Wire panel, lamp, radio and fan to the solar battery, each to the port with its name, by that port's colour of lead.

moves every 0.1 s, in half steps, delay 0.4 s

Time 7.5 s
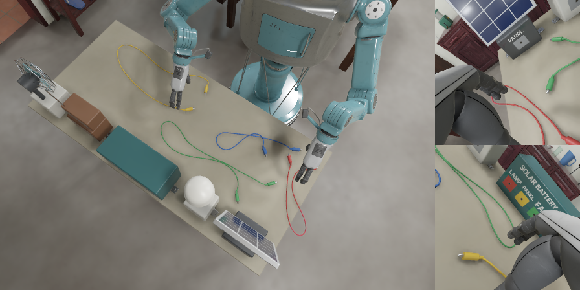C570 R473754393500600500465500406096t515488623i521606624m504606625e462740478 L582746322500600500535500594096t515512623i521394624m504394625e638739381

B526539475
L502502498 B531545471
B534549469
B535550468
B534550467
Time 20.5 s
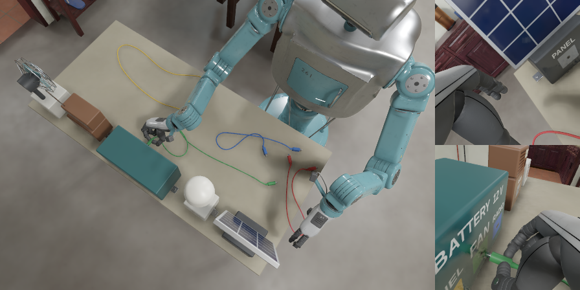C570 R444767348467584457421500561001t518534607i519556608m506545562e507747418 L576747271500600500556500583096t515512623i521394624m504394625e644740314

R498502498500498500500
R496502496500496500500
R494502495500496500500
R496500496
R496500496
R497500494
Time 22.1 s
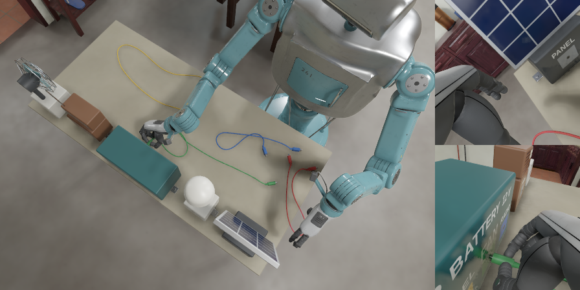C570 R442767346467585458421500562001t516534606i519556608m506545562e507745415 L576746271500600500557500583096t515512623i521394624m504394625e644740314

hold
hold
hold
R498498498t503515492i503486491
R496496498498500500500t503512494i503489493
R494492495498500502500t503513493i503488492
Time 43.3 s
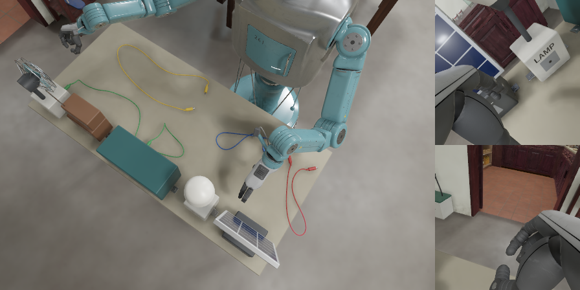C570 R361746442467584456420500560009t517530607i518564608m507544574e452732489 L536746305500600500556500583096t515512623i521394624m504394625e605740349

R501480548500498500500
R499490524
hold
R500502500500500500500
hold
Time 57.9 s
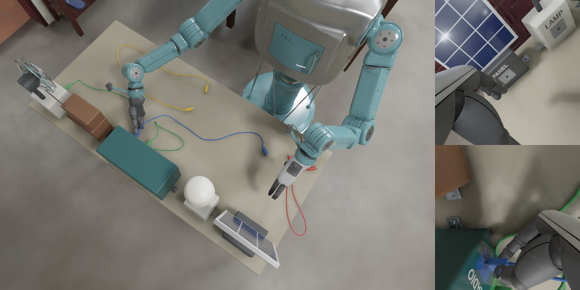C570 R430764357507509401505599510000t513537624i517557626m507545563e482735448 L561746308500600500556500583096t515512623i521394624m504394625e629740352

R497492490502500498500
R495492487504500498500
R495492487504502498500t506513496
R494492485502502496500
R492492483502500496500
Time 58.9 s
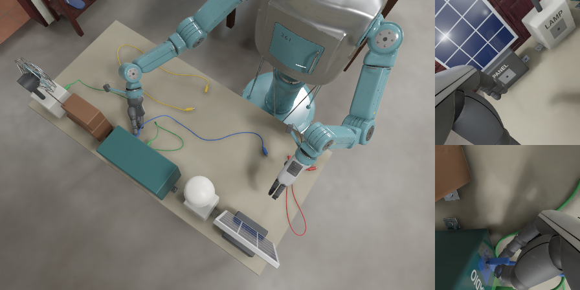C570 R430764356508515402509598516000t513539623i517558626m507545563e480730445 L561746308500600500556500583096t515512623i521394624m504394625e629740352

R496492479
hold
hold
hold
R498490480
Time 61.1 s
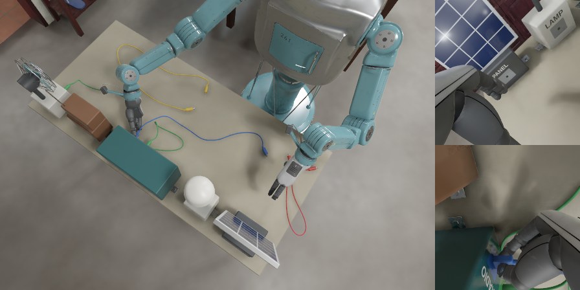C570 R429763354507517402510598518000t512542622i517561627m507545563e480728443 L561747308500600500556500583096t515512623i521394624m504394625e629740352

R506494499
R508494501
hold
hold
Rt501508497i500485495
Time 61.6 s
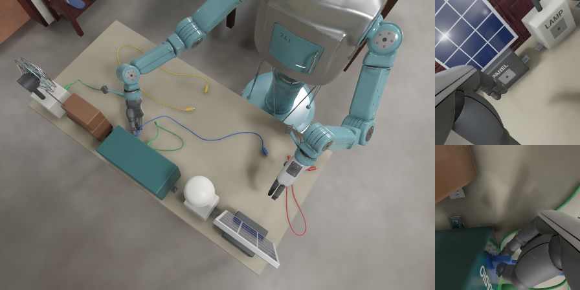C570 R429763354507517402509598517000t513541622i518561627m507545563e480729443 L561747307500600500556500583096t515512623i521394624m504394625e629740352

Rt500503499i500495499
Rt500499500i500501500
R506496501i501501500
Rt500498500i500501499
Rt500497500i500501499
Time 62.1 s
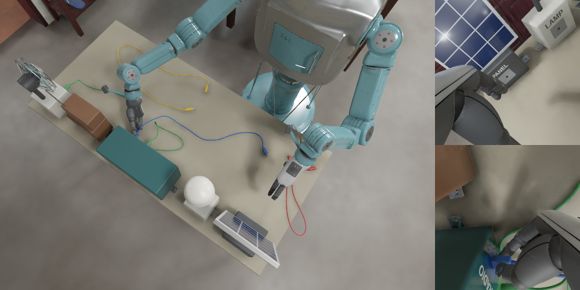C570 R429763354506516402509598517000t513541622i517561627m507545563e480730444 L561747307500600500556500583096t515512623i521394624m504394625e629740352

Rt500493501i499504499m500499502
Rt501492501m500499506
Rt501492501i498502499m500498507
Ri498500499m499499507
R501496510t501497501i499499500m499500505
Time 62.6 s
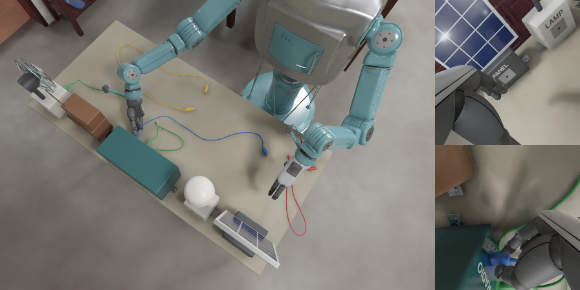C570 R430762354507516402509598517003t513537623i518565626m507545563e481730444 L561747308500600500556500583096t515512623i521394624m504394625e629740352

R503488527t501498501i499499500
R516482538502496504500t501498501m500500502
R542478539505488513500m500500502
R574478526509480523500t500499500i500498499e512540554
R600482505511472531500
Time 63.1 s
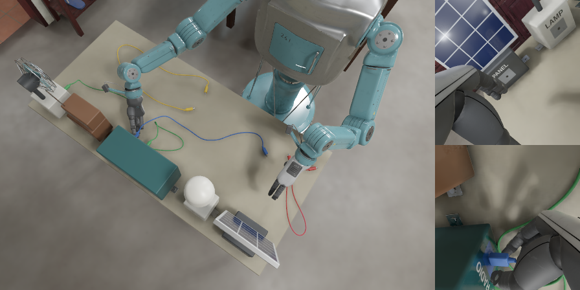C570 R430762356507516402510598517011t514529624i516568626m506543572e481731445 L561747307500600500556500583096t515512623i521394624m504394625e629740352

R614486493512470536500
R616488487510468539500
R618488487510468539500
R618488489507470541500
R616490487505470541500m500501500
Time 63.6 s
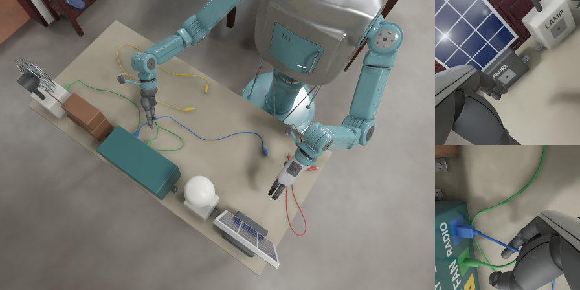C570 R451757362520528406484596525013t515527625i515566625m506543574e485742458 L561747308500600500556500583096t515512623i521394624m504394625e629740352

R616496487505470541500e513510493
R618500487503472543500e515510488
R618502489501472542500e522512482
R618506489499472542500e527512479
R618510489499474544500e529512473
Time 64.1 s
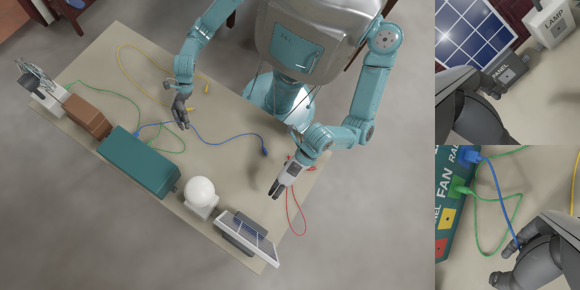C570 R479755359530543415446582522013t515527625i515566625m506543574e489746459 L561747308500600500556500583096t515512623i521394624m504394625e629740352

R618514489497474544500i500499501e534512470
R618518489495474544500e540514470
R618520489493474543500e544512469
R618522489493474543500e546510465
R612520490491476541500i500498499e546508465
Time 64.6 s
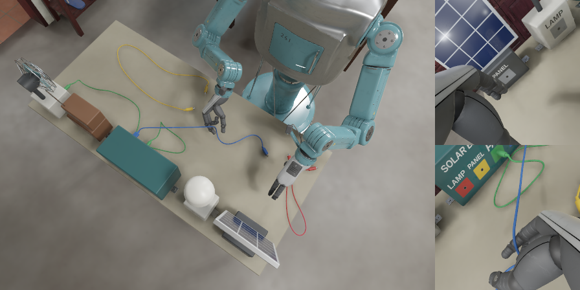C570 R511757356529556423415552505013t515527625i515567625m506544574e495749454 L561747308500600500556500583096t515512623i521394624m504394625e629740352

R601518493490480537500i500498499e544506469
R581516495491484529500i500500499
R557512496494488521500i500501500
R532508498497492512500
R514504500
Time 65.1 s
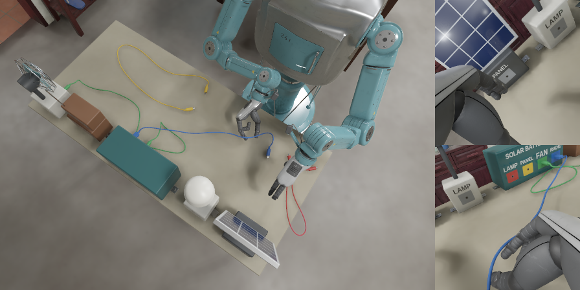C570 R544763353522562425403511481012t515527624i515565625m506544574e509752443 L561747308500600500556500583096t515512623i521394624m504394625e629740352

hold
R500500500500500500500
hold
R497500506
R494502517
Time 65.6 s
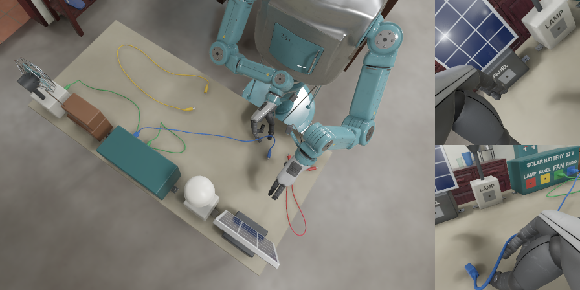C570 R552765353520562424403500474013t515527624i515566625m506544574e513753441 L561746308500600500556500583096t515512623i521394624m504394625e629740352

R491504529
R490504535e479504522
R490502535
R490502531
R494502521
R497502510
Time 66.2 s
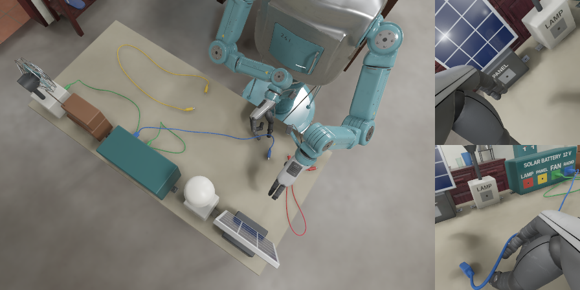C570 R551765357520562424403500474013t515527624i515566625m506544574e510754445 L561747308500600500556500583096t515512623i521394624m504394625e629740352

hold
hold
hold
R505488492500504500500
R512474485500508500500
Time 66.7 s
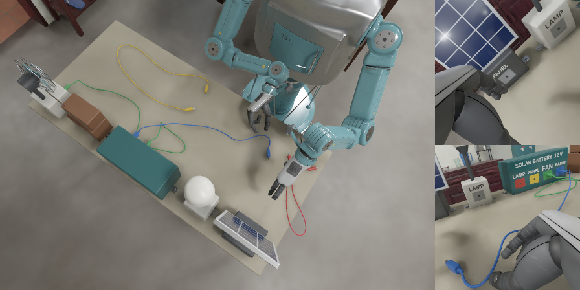C570 R549766363520562424403500474013t515527624i515566625m506544574e508754448 L561747308500600500556500583096t515512623i521394624m504394625e629740352

R521464472500514500500
R529466461500520500500e563490441
R533492455500522500500e565484441
R533520457500522500500e554480448
R524530468500516500500e540484466
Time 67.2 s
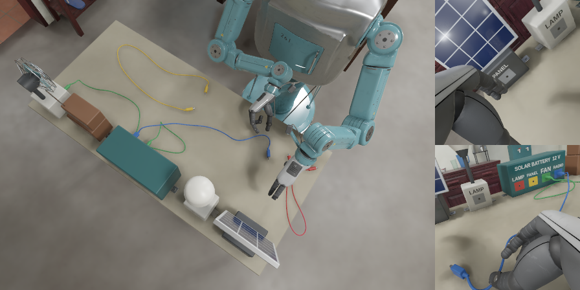C570 R550762361517562423402500478013t515527624i515566625m506544574e511754446 L561746308500600500556500583096t515512623i521394624m504394625e629740352

R514524481500510500500e526494485
R505514492
hold
R500500500
hold
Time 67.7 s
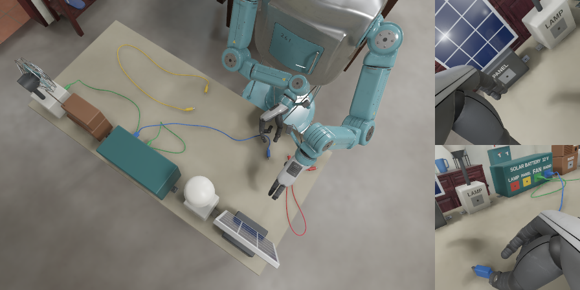C570 R557764350503562421400500496013t515527624i515566625m506544574e525751433 L561746307500600500556500583096t515512623i521394624m504394625e629740352

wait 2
R498506486
R495514473
R496518467
R495520469t500503500i500498500e500486482
R495522475t500505500i500495500e498488484
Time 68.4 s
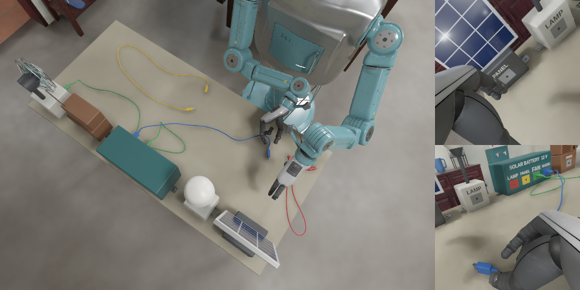C570 R558765350503562421400500497013t515527624i515566625m506544574e527751432 L561746308500600500556500583096t515512623i521394624m504394625e629740352

R496522483t500505500
R499514494t500505500i500495500
Rt500505500i500495500
R500502500t500505500i501495500
Rt500505500i501495500
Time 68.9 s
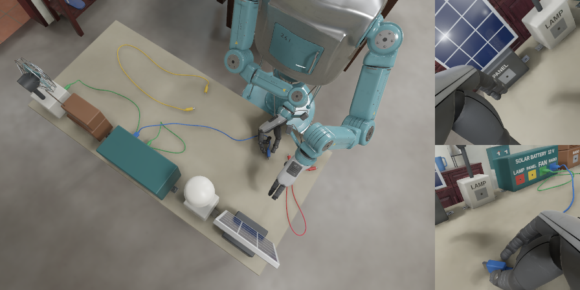C570 R556771342503562421400500497007t515531625i516563625m506544574e528748429 L561747308500600500556500583096t515512623i521394624m504394625e629740352

Rt499502499i500498499
R500498500t500506497i501493497m500500499
R500484500t500511496i501489496m500500497
R500464500t500507498i501494498
R500448500t500505499i501496499m500500497e485476474
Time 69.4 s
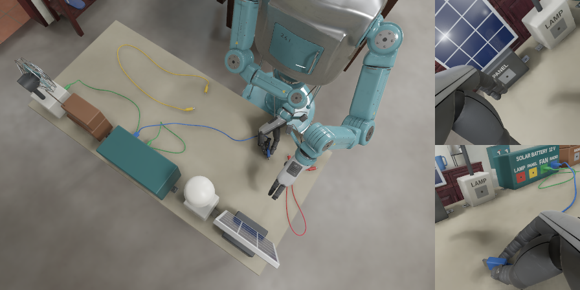C570 R556771342503561421400500497001t516535625i516558626m506544574e528749429 L561746308500600500556500583096t515512623i521394624m504394625e629740352

R500442500m500500497e481468468
R500446498m500500497e489474475
R500458500m500500497
R500478500
Rt501505498m500500497
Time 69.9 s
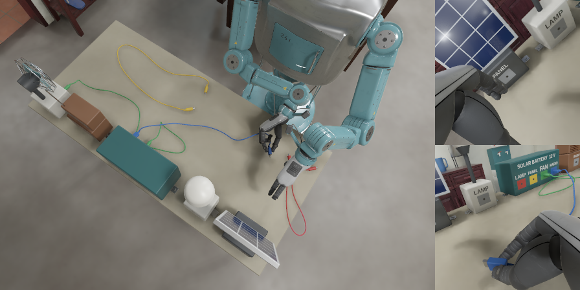C570 R556761342503561421400500497000t515536624i516558625m506544570e525745425 L561746308500600500556500583096t515512623i521394624m504394625e629740352

hold
hold
B502496500
B506486500
B510472499
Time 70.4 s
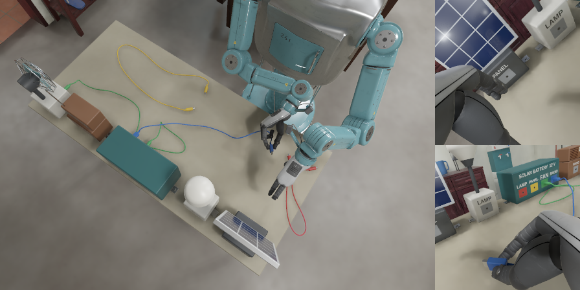C570 R556756342503562421400500497000t515536624i516558625m506544567e525743423 L561747308500600500556500583096t515512623i521394624m504394625e629740352

R496500502 B515460499
B518452499
B519449499
B518451498
B516458499
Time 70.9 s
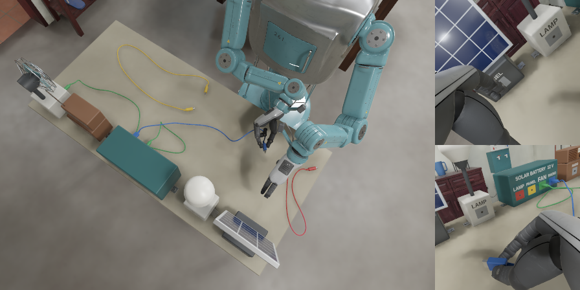C570 R545756345502562421400500497000t516536624i516558625m506544566e513743426 L549746310500600500556500583096t515512623i521394624m504394625e618740354

B512469499
B507483500
hold
hold
hold
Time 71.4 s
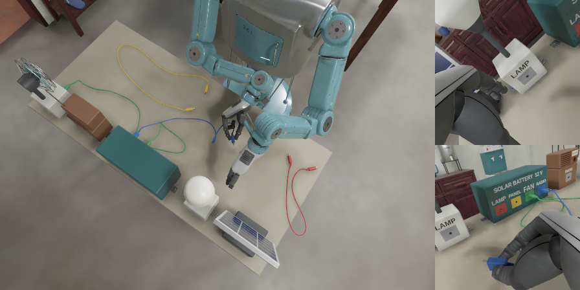C570 R519756351502561421400501497000t516536624i516558625m506544566e491743431 L524746316500600500556500583096t515512623i521394624m504394625e595740360

R498500500
hold
hold
R481500506501504492500e479498504
R456502515500506484500e460504516
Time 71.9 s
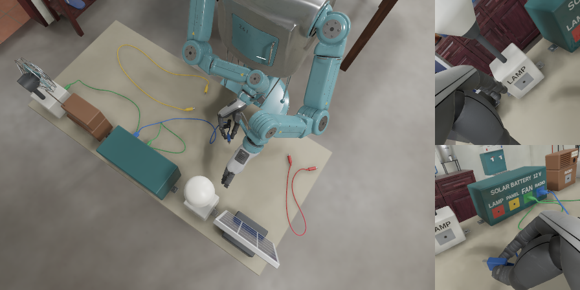C570 R517756351502562421400500497000t516536624i516558625m506544566e486743432 L522746317500600500556500583096t515512623i521394624m504394625e590740361

R429504524499510472500e442516536
R408504532500514464500e434524553
R391504536499516458500t502505499i500495498e428524566
R383506539497518455500i500494498e429522579
R383506541497518455500t502507499i501493498m500500499e440522586
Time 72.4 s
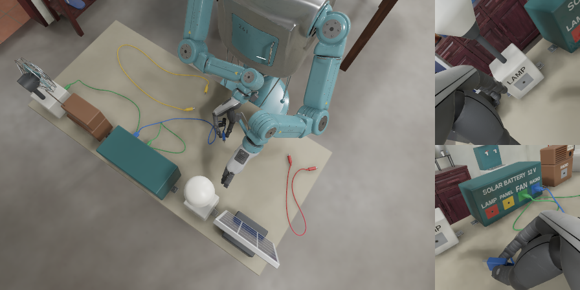C570 R509756354506561421401512502000t516536624i516558625m506544566e479744436 L522747317500600500556500583096t515512623i521394624m504394625e590740361

R385506539495518455500t501509498i501492498m500500498
R389506538495518459500t501510497i502491497
R391506538492518461500t501511496i502490496
R395506537492516463500t501511496i502488495m500501499e461498574
R401506535492516465500t500511496e464492568
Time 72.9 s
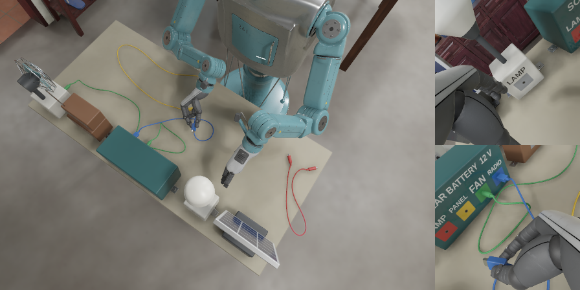C570 R479757364517554417415551515000t517536624i516557625m506544565e462750457 L522746317500600500556500583096t515512623i521394624m504394625e590740361

R406506534492516467500e471490561
R410506532492514467500i502489496
R412506530491512469500
R416506529491512471500
R420506527491512473500
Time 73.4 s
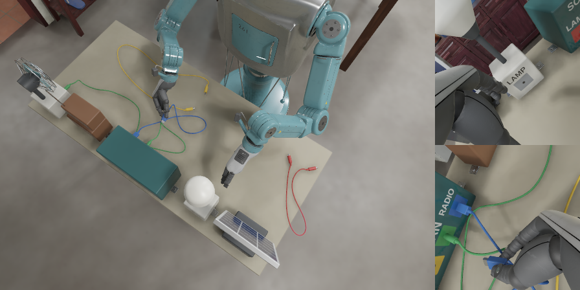C570 R452758374521540411440577521000t517536624i516557625m506545563e453750476 L522746317500600500556500583096t515512623i521394624m504394625e590740361

R422506527491512475500
R424506528491512477500
R427506526491512477500e488488521
R425504526491512477500
R425504526491512477500
